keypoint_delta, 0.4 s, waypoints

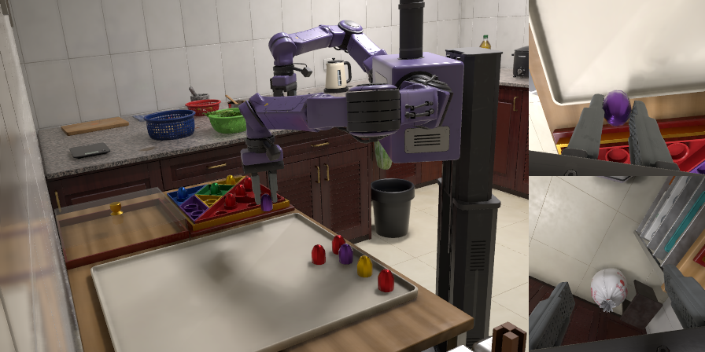R 50 302 1611, 0 100 0, -42 0 -91, 94. L -30 416 1120, 1 100 -1, -99 1 -15, 29. Base. Camera 502, -2 31 95, 100 8 0

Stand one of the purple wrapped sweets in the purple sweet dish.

R500500500500500500500500500 L345501598503500502494501501 B500500500
